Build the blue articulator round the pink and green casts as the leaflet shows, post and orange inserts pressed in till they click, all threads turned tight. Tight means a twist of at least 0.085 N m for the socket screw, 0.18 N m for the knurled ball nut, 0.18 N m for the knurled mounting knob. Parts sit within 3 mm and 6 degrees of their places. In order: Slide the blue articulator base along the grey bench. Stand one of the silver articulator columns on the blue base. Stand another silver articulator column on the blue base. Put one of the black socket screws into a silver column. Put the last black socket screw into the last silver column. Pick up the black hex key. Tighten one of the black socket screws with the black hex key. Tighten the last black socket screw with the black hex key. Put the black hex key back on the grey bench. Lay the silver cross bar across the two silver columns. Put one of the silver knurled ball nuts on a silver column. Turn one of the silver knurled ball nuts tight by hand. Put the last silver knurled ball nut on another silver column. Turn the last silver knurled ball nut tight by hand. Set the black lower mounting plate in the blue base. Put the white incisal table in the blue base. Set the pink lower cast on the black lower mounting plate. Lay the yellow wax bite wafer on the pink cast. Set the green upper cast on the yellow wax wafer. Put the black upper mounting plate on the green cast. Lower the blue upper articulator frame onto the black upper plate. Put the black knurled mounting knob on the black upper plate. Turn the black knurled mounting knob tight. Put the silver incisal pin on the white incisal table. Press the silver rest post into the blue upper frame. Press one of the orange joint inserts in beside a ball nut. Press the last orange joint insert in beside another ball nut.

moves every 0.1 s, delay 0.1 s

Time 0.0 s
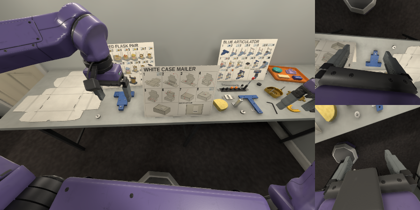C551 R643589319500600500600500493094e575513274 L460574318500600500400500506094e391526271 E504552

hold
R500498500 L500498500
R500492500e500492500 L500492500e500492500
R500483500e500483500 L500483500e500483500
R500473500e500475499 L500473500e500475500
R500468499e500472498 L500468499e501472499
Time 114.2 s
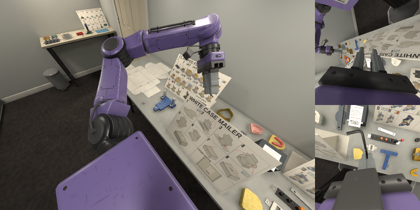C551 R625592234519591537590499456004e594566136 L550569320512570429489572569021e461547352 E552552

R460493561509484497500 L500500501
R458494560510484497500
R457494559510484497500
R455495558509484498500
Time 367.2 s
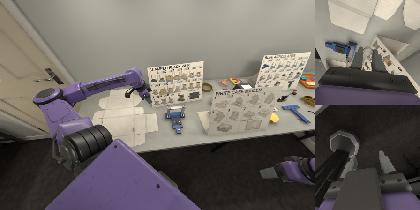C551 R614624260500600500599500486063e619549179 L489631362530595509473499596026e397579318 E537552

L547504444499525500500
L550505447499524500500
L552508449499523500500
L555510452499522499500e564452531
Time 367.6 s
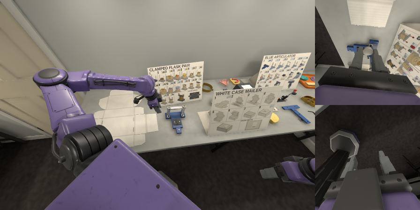C551 R614624260500600500599500486063e619549179 L505632344531595500501499600026e406563327 E537552

L557514455499521499500e571466529
L559520462499520499500e577480527
L558528468499519499500e579493523
L551539478499516499500e573507519
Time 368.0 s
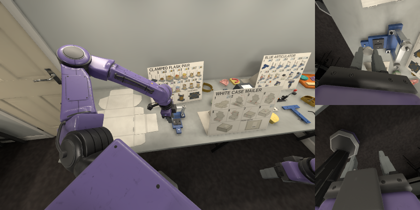C551 R614624260500600500599500486063e619549179 L526639329529595492528500596026e436547339 E537552

L541547486500514498500e559519515
L525545493500509498500e540523511
L512536498500506498500
R499499500 L503522499
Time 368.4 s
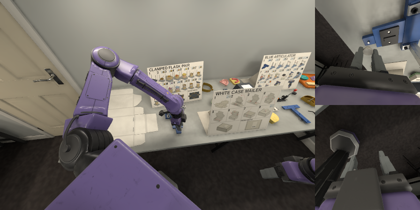C551 R613624260500600500599500486063e618549179 L536653325528595488540500592026e452554343 E537552

hold
L500503499500500500500
hold
hold
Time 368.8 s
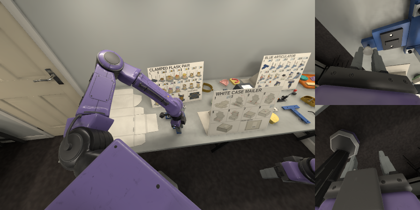C551 R614624260500600500599500486063e619549179 L536656325529595487541500591026e453555344 E537552

L500500501
L500503501
L500505500
L501507500
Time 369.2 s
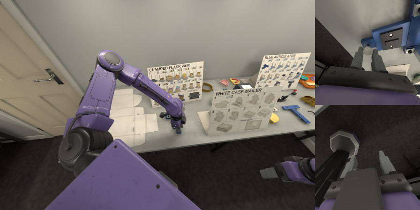C551 R614624260500600500599500486063e619549179 L537657325529595487541500591026e453556344 E537552

L501507500
L500507500
L499507499
L500500500
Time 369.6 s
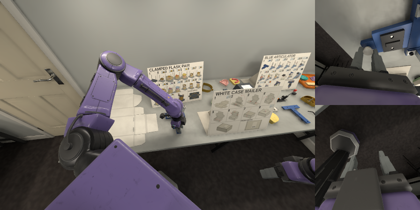C551 R614624261500600500599500486063e619549179 L537659325529595487541500591026e455557344 E537552

hold
hold
L500498500
hold
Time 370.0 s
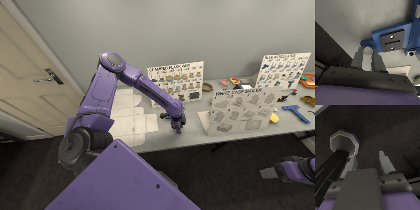C551 R614624260500600500599500486063e619549179 L537658325529595487541500591026e454556344 E537552

hold
L499497499
L499494499
hold
hold
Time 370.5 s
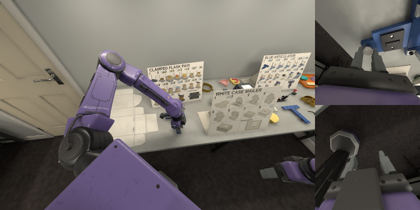C551 R614624260500600500599500486063e619549179 L536657325529595487541500591026e454555343 E537552

hold
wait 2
L500502500
L500504500
L500507500
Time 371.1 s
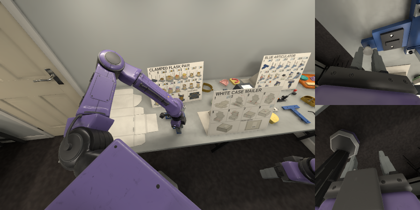C551 R614624260500600500599500486063e619549179 L537657325529595487541500591026e454555344 E537552

L500507500
L500508500
L500507500
L500506500
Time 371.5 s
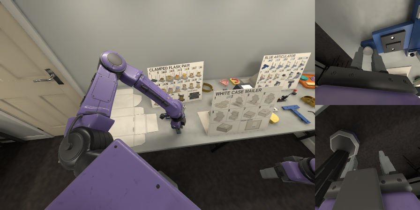C551 R614624260500600500599500486063e619549179 L537660325529595487541500591026e455557344 E537552

hold
hold
L500500500
hold
hold
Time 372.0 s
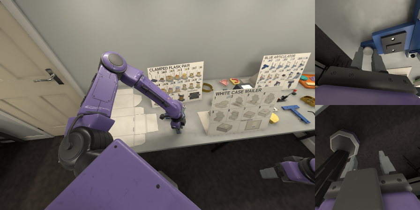C551 R614624260500600500599500486063e619549179 L537660325529595487541500591026e455557344 E537552

hold
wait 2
L500500500500500500511
hold
hold
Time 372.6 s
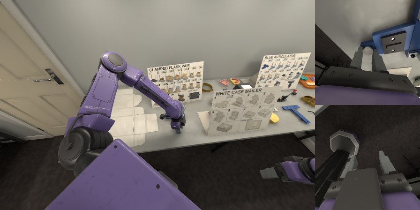C551 R614624260500600500599500486063e619549179 L537660325529595487541500591037e455557344 E537552

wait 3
L500491500
L499480500
L497464502501500502500
L492453504501500503500
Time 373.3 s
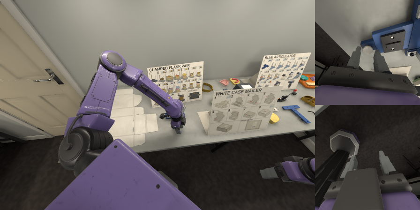C551 R614624260500600500599500486063e618549179 L536656325529595487541500591037e453553343 E537552

L485445508502500505500e472474491
L476443512503501506500e463477489
L469443517503501507500
L464444520503501508500
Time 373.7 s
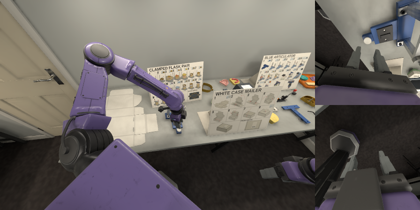C551 R614624261500600500599500486063e618549179 L531639328524597490541499591037e442545340 E537552

L461446521503501509500
L460447522504501510500
L459448523504501510500e465490482
L458448523504501509500
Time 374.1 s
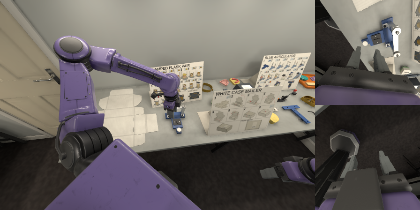C551 R614624260500600500599500486063e619549179 L520622334516598493542499591037e432541335 E537552

L457449524503500509500
L457450524503500509500
L459451523503500508500e475501486
L462454521503501507500e477511492
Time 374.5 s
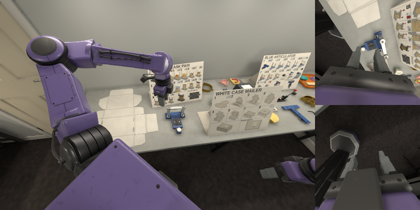C551 R614624260500600500599500486063e619549179 L504603343506600498542499591037e418539327 E537552

L469462518502501505500e482516497
L476473514501500504500e489514500
L486485509e495507500
L493493504500500502500e499503501
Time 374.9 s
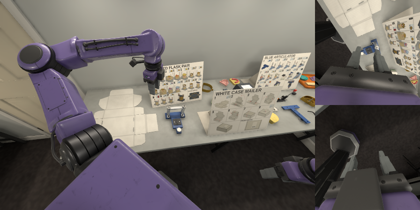C551 R614624260500600500599500486063e619549179 L495591348502600500543499590037e413543326 E537552

hold
hold
hold
hold
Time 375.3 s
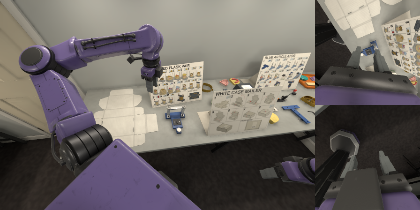C551 R614624260500600500599500486063e619549179 L493590349500600500543500590037e413544327 E537552

B500500494
B500500484
B500500471
L502500499 B500500459
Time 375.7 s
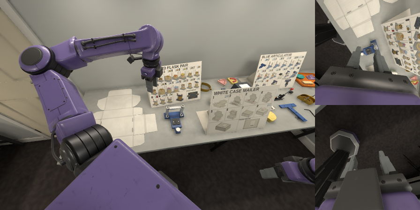C551 R614624260500600500599500486063e619549180 L493590349500600500543500590037e412544325 E537552

R501500498 B500500448
R501500498 L502500500 B500500439
B500500431
L501500500 B500500424
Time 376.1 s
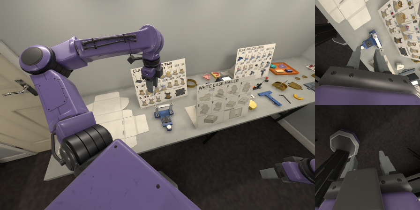C551 R614624260500600500599500486063e619550178 L493590349500600500543500590037e413544326 E537552

R500500499 B500500419
B500500416
B500500414
B500500415
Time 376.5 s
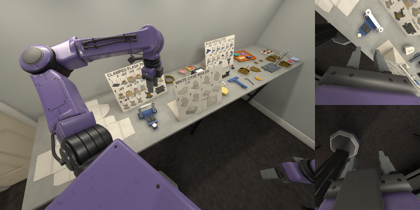C551 R614624260500600500599500486063e618550178 L494590349500600500543500590037e413544327 E537552

B500500417
B500500421
B500500427
B500500435
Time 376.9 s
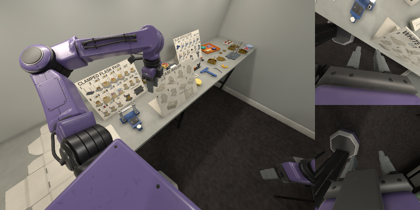C551 R614624260500600500599500486063e618550178 L494590349500600500543500590037e413544327 E537552

B500500444
B500500454
R499500501 L499500500 B500500466
L498500500 B500500478
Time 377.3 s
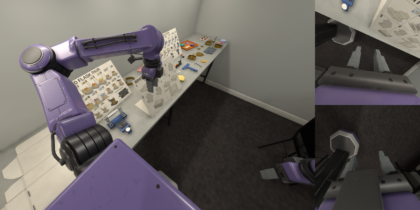C551 R614624260500600500599500486063e619550180 L494590349500600500543500590037e412544326 E537552

B500500489
R499499502 B502500497
B508500500
B515500501
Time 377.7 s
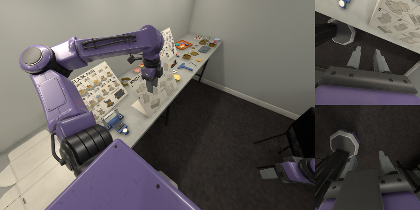C551 R614624261500600500599500486063e619549180 L493590349500600500543500590037e414544327 E537552

L501501502 B523500501
B530500501
B537500500
R501501501 B542500500
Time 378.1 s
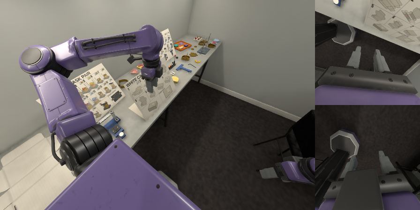C551 R614624261500600500599500486063e618549178 L493590349500600500543500590037e412544325 E537552

B548500500
B554500500
L501500501 B559500500
B563500499
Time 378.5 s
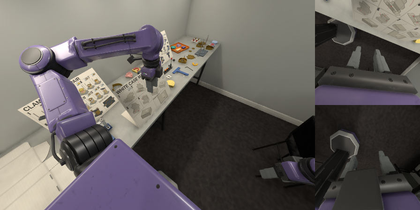C551 R614624261500600500599500486063e619549179 L493590349500600500543500590037e413544327 E537552

B568500499
B571500499
B574500499
B576500499
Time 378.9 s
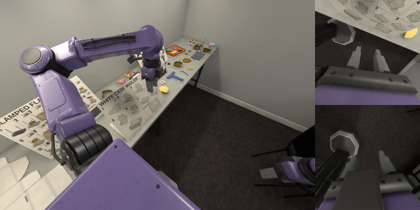C551 R614624261500600500599500486063e619549179 L493590349500600500543500590037e413544327 E537552

B579500499
B579500499
B580500499
B579500499
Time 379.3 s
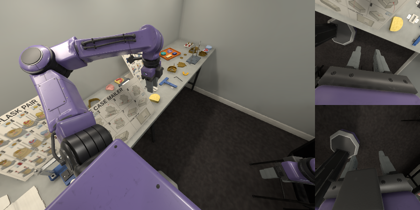C551 R614624260500600500599500486063e616549176 L493590349500600500543500590037e410544323 E537552

B579500499
B577500499
B575500499
B572500499
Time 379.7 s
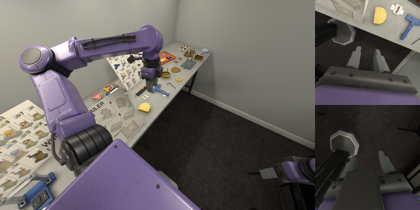C551 R614624260500600500599500486063e618549179 L493590349500600500543500590037e413544326 E537552

B569500499
B565500499
B560500499
B555500499
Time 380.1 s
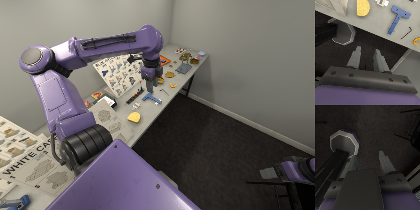C551 R613624260500600500599500486063e618549179 L493590349500600500543500590037e413544326 E537552

B550500500
B545500500
B538500500
B531500499
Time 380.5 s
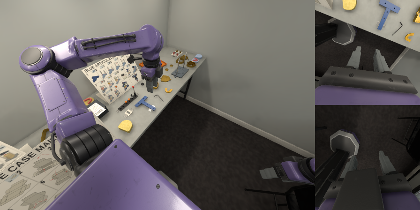C551 R613624260500600500599500486063e618549178 L493590349500600500543500590037e413544326 E537552

B525500500
B518500500
B511500500
B504500501
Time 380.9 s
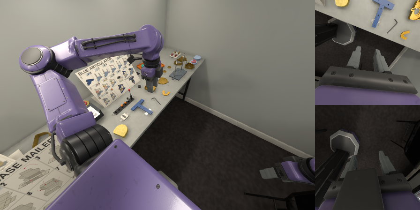C551 R613624260500600500599500486063e618549178 L493590349500600500543500590037e412544326 E537552

B502500510
B503500525
R499499500 B506500542
R500500503 L499501502 B508500555
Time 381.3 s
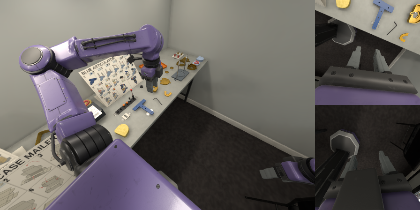C551 R614624261500600500599500486063e618549178 L493590349500600500543500590037e414544328 E537552

R500500504 B510500566
L498501501 B511501574
L498500500 B511501579
B511501579
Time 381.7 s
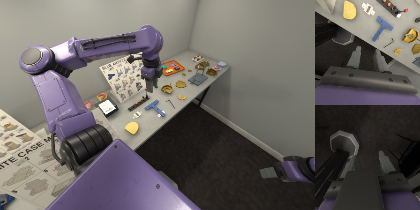C551 R613624261500600500599500486063e618549179 L493590349500600500543500590037e412545326 E537552

R499500500 B511501574
B510501567
B508500557
R500500499 B506500544
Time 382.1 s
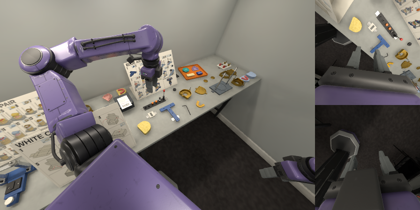C551 R614624261500600500599500486063e618549176 L493590349500600500543500590037e414545327 E537552

B504500529
R500499497 L501499498 B502500513
R501500497
hold
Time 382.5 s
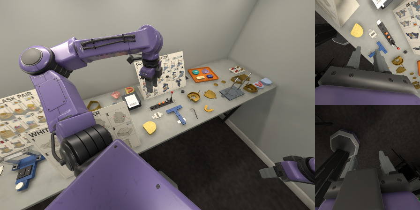C551 R614624261500600500599500486063e619549179 L493590349500600500543500590037e413544326 E537552

hold
hold
hold
L491505506500496500500
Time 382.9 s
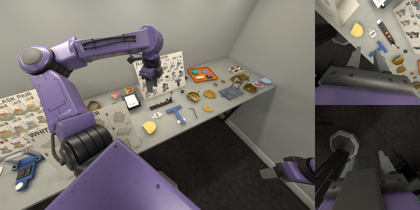C551 R614624260500600500599500486063e619549179 L493590349500600500543500590037e413544326 E537552

L483511512500490500538
L470520521500480500500e479535498
L460526528500470500500e475546496
L453530532500462500500
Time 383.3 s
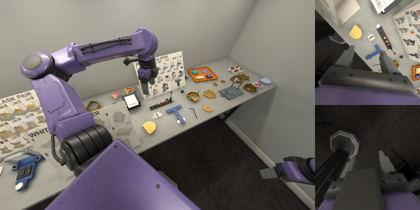C551 R614624261500600500599500486063e618549179 L487594354500600500530500595075e409549326 E537552

L451531533500457500500
L453529532500455501500
L457528530500455501500
L459526528500454501500
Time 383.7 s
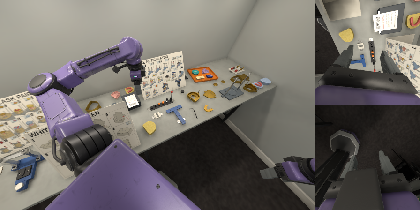C551 R614624260500600500599500486063e619549179 L469605365501600499475501597075e400568322 E537552

L460526527500454501500
L461525526500454501500e491522489
L462525526500454501500
L463524526501454501500
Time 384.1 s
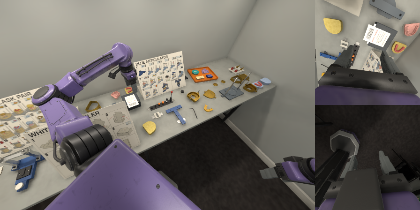C551 R614624260500600500599500486063e619549179 L456614374500600499429501571075e397577318 E537552

L463523526501454501500
L463523526501455500500
L463524525500455500500
L463525525500455500500
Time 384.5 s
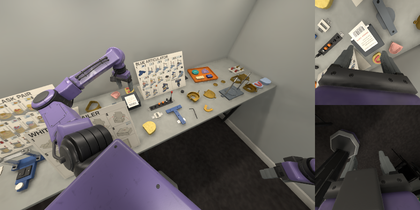C551 R614624260500600500599500486063e619549179 L445621382500600500405501531075e396580316 E537552

L463526526500455501500
L462527527501455501500
L460528528501455501500
L458531529501455500500
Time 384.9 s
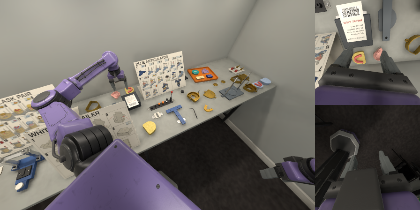C551 R614624260500600500599500486063e619549179 L431631392500600499404500472075e396580316 E537552

L457534530501455500500
L458539530500458500500
L460541528501463500500
L470536521501472501500
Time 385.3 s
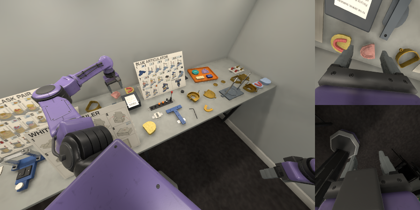C551 R614624260500600500599500486063e619549179 L417644401501600498429499429075e400573321 E537552

L482529514502481501500e517484515
L493518507502490501500e511490510
hold
hold
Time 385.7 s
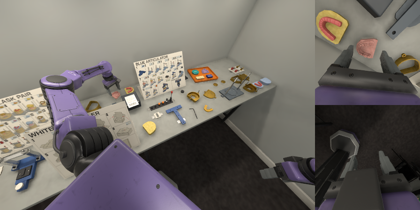C551 R614624260500600500599500486063e619549179 L412652404500600499442499418075e404569326 E537552

hold
hold
L498505503
L496511506500501499500
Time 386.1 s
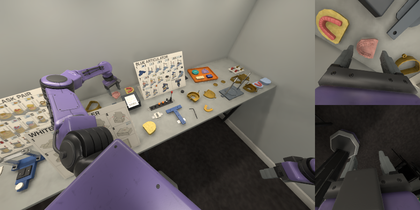C551 R614624260500600500599500486063e619549179 L412652405500600500442500418075e404569326 E537552

L496520506
L498525504
L499526502500500500500
L500523500
